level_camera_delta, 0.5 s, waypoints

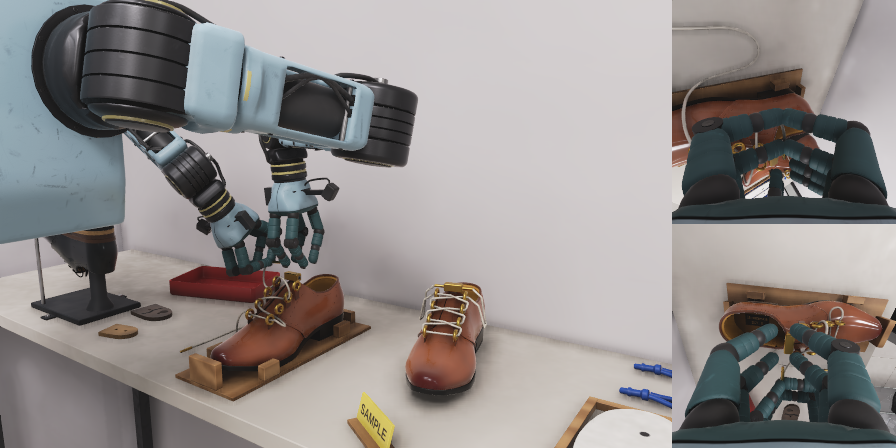R -67 236 960, 8 100 0, -52 4 -85, 12, tips 19 -14 131, 19 14 131, -19 14 131, -19 -14 131. L -129 265 1013, 52 81 28, 46 -54 71, 0, tips 19 4 110, 19 -6 111, -19 -5 111, -19 6 111. Base. Camera 396, 0 18 98, 100 2 0

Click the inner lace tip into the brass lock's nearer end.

R522513475494512500499t500500500i500500500m500500500r500500500 L499518496484515518500t500491493i500514489m500513489r500486489 B500500500
